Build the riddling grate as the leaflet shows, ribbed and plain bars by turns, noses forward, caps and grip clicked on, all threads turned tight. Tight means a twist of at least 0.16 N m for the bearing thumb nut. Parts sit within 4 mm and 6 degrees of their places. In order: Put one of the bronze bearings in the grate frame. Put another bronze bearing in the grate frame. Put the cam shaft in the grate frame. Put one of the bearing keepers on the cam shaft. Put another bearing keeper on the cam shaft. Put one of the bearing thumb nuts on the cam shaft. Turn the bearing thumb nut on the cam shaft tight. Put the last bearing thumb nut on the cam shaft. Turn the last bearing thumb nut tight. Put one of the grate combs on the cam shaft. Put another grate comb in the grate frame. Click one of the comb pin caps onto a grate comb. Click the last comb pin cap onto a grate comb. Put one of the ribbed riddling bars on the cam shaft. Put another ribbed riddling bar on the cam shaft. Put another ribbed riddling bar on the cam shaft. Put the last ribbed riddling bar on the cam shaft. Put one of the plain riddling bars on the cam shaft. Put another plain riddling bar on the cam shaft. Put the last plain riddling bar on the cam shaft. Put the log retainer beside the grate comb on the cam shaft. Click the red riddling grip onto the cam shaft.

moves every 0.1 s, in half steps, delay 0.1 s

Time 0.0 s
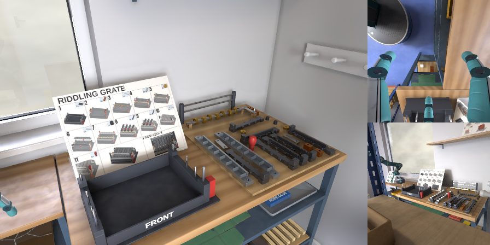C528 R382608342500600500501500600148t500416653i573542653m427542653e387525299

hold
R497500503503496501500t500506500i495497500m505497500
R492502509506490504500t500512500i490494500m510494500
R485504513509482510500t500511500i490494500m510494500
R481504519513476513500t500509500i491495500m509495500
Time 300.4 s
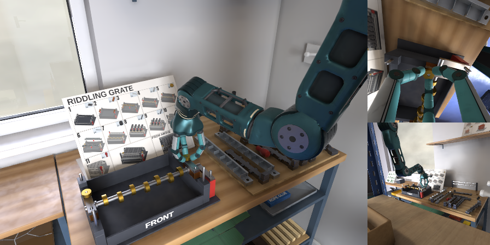C528 R501611410500600500518500402019t500482651i515509652m484509652e552554347

R498498499500614500500t500513494i484491491m517490490
R498498499501614498500t500513494m518489490
R498498499501614498500
R497498501500614500500t500507497i491495495m510494495
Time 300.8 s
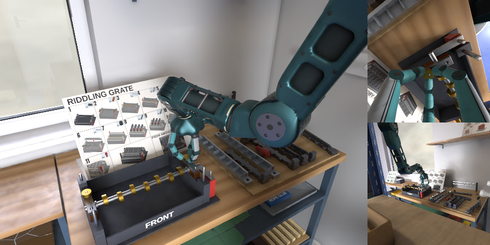C528 R501611410499600500441500419018t500483651i515508651m484509652e542550354

R499498502498614499500t500501500i499499500m501499500
R499498502498594499500t500499500i501500500m499500500
R499498502499552497500t500498500i501501500m499501500
Rt500498499i501501499m498501499
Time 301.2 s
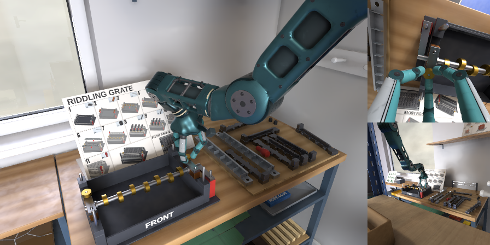C528 R501611410500600501402500482021t500481652i516509652m484510652e533543363

hold
Rt500499500i500500499
R500500500499480502500
R500500500499436502500
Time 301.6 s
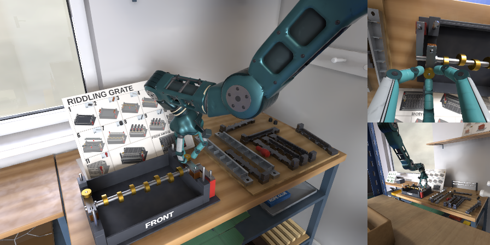C528 R501611410500600501401501489025t500480651i518510652m482510651e532542365

R501500498500402500500
R502500496501388498500
R501500498500388500500
R503500499500388500500
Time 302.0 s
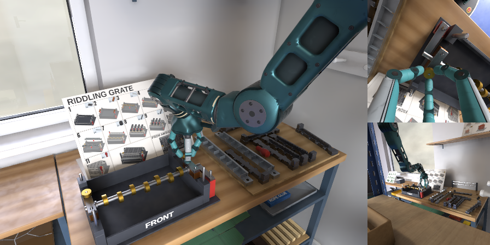C528 R501611410500600500423500436025t500479652i518510651m482511651e538548357

R502500501500388500500i501500500
R502500501502386501500t500499501i501501501m499501501
R500500500502390501500t500503501i498499501m502499501
R501500498500394500500
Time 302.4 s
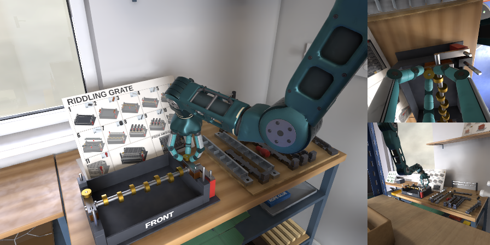C528 R501611410501600500494500400026t500479652i518511651m482511652e549553349

R500500500499410502500t500505500i496498500m504498500
R502500501501448503500t500500499i496498500m504498500
R502500501502492501500t500503499i497498499m503498499
R500502500500532500500t500511494i487492492m514492492
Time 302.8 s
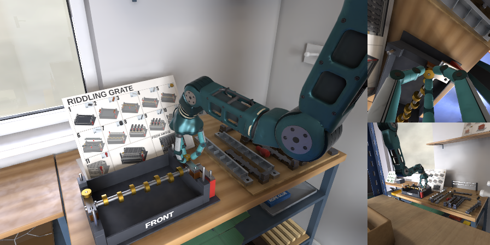C528 R501611410500600500552500414022t500481653i516510653m483510653e555554346

R500502500500554500500t500520490i478487485m524486484
R500500500500566500500t500522488i474485482m527484481
R500500500500570500500t500522488i474485482m527484481
R502500501500572500500i473485481
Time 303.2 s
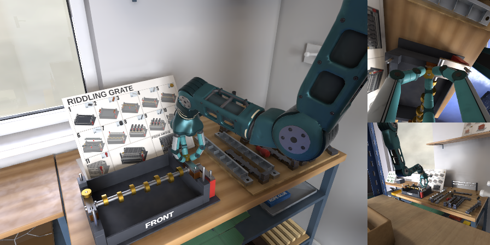C528 R501611410500600500522500403018t500483652i515509652m485509652e553554347

R502498501500570500500
R501498498500570500500
R501498498500570500500
R500498500498570499500
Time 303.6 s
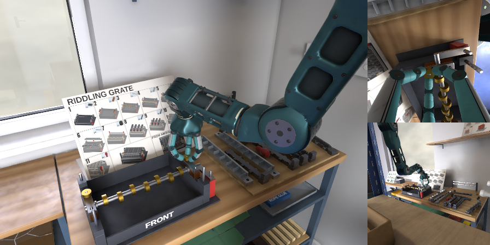C528 R501611410500600501472500404018t500484651i515509652m485509652e547552350

R500498500498570499500
R501498498500570500500
R501498498500572500500
R501498498500572500500
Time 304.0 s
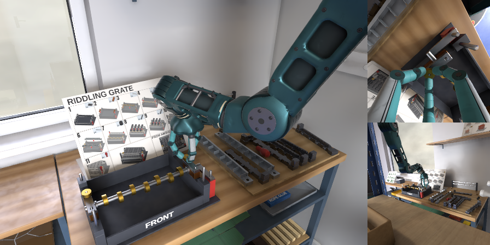C528 R501611410500600500429500429017t500484651i515509652m485508651e540549356

R499498497500572500500
R498498499500570500500
R497498503500564500500t500519489i475486482
R498498506500538500500
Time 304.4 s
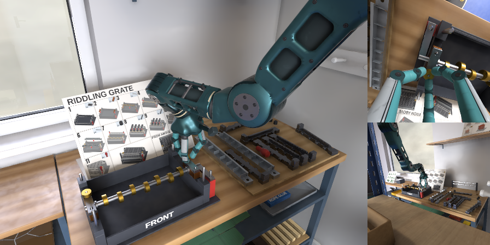C528 R501611409500600501404500472017t500485651i513508651m483510652e534544362

Rt500521489i475487483m529484480
hold
R503500503499502502500
hold
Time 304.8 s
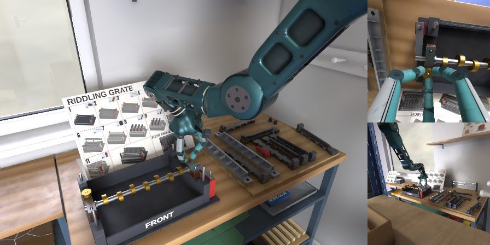C528 R501611410501600500401501488017t500482652i513508651m485509652e532542364

hold
R502500501500500500500
hold
hold
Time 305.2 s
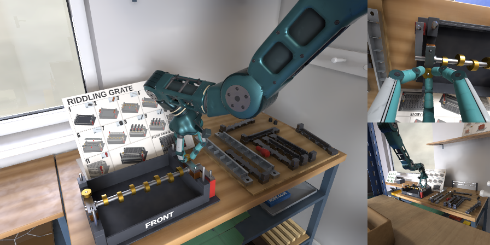C528 R500611410500600500401500488017t500482652i513508651m485509652e532542365

Rt500524487i477487484m526484481
Rt500518491i482490489m520487487
Rt500506498i494496497m507495497
R503500503502490501500t500499500i501500500m499500500
R503502503501456503500t500499500
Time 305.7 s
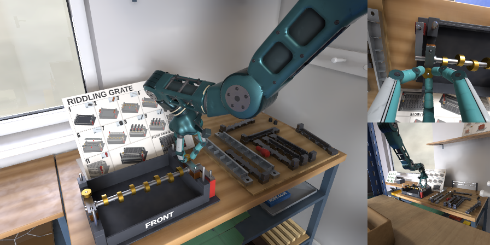C528 R501611410501600500401501488019t500481653i514508651m485509652e532542365

R503502503499418502500t500504498i497498499m504498498
R504502502500396500500t500513494i485491492m515491492
R502500501502396501500t500521490i474485484m524486485
R500500500502434501500t500523488i471483479m528484481
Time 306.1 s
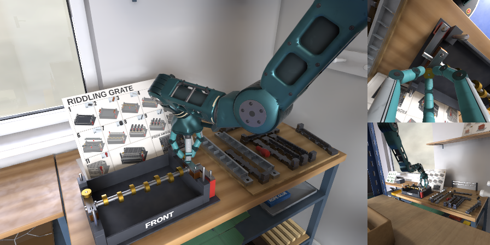C528 R501611410500600500424500435019t500483652i515509652m485509652e537547358

R501500498501480498500i470483479
R501500498500518500500t500519489i471484480
R501500498500540500500m527486482
R502500496500550500500m526486482
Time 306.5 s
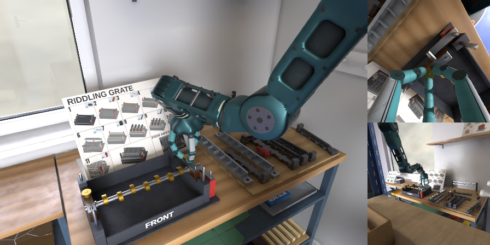C528 R501611410500600500430500428017t500484651i516509652m486508651e540549356

R502498496500554500500t500519490m526487483
R501500498500556500500m526487483
R499500497500558500500i471484480m526487483
R498498499500558500500t500518490i472485480m527487482
